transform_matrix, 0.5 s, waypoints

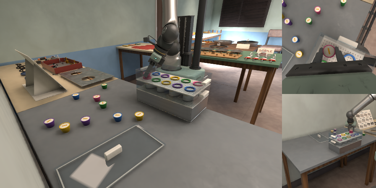R 480 136 161, 25 -44 -86, -87 -50 0, 40. Base. Camera 1042 649 405, -64 -64 -43, -69 72 -4
matrix: 0.429 -0.867 0.254 0.480 -0.747 -0.498 -0.440 0.136 0.508 -0.001 -0.862 0.161; gripper: 0.040
base: 0.000 0.000 0.000

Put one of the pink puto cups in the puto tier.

matrix: 0.429 -0.867 0.254 0.480 -0.747 -0.499 -0.439 0.136 0.507 -0.001 -0.862 0.160; gripper: 0.055
